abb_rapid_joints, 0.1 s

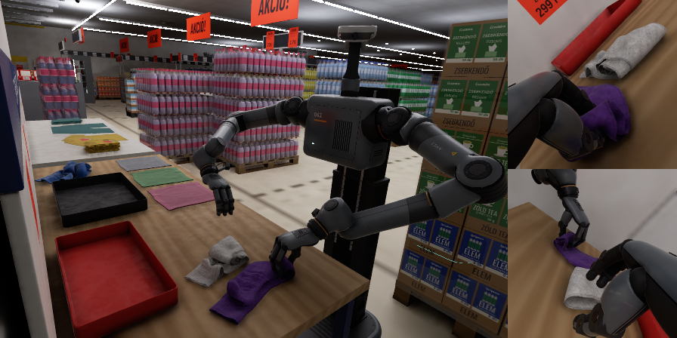R joints 35 70 -47 112 118 -41 -57, 507 -126 102, 7 33 -94, 18 92 34, 50, tips 17 13 123, 27 80 125, 6 80 125, -16 80 121. L joints 33 73 -80 120 -17 -35 92, 486 142 24, 23 -10 -97, -89 38 -25, 9, tips 17 -33 123, 24 -58 125, 6 -59 125, -13 -54 121. Torso joints 670. Base. Camera 1026 654 537, -61 -74 -29, -78 63 4
T_ROB_R: MoveAbsJ [34.6,70.5,-47.2,111.9,117.6,-41.0,-57.4], vmax, fine, tool0;
T_ROB_R: g_MoveTo 50.1;
T_ROB_R: Set_thumb [16.6,13.4,123.3];
T_ROB_R: Set_index [26.6,79.8,124.6];
T_ROB_R: Set_middle [5.6,80.2,124.6];
T_ROB_R: Set_ring [-15.5,80.0,120.9];
T_ROB_L: MoveAbsJ [32.7,72.8,-80.4,120.5,-16.9,-35.4,92.1], vmax, fine, tool0;
T_ROB_L: g_MoveTo 9.4;
T_ROB_L: Set_thumb [16.9,-32.8,123.3];
T_ROB_L: Set_index [24.5,-58.1,124.8];
T_ROB_L: Set_middle [5.6,-59.4,124.9];
T_ROB_L: Set_ring [-13.2,-54.4,121.3];
Set_torso [669.9];
Set_base [0.0,0.0,0.0];

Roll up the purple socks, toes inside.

T_ROB_R: MoveAbsJ [34.6,70.4,-47.1,111.8,117.7,-41.1,-57.6], vmax, fine, tool0;
T_ROB_R: g_MoveTo 50.5;
T_ROB_R: Set_thumb [16.6,13.1,123.3];
T_ROB_R: Set_index [26.2,80.1,124.6];
T_ROB_R: Set_middle [5.6,80.3,124.6];
T_ROB_R: Set_ring [-15.2,80.2,120.9];
T_ROB_L: MoveAbsJ [40.6,73.8,-85.4,123.0,-4.6,-38.1,86.8], vmax, fine, tool0;
T_ROB_L: g_MoveTo 0.0;
T_ROB_L: Set_thumb [17.9,-40.8,121.3];
T_ROB_L: Set_index [23.6,-51.8,122.8];
T_ROB_L: Set_middle [5.6,-55.9,123.7];
T_ROB_L: Set_ring [-13.2,-52.4,121.3];
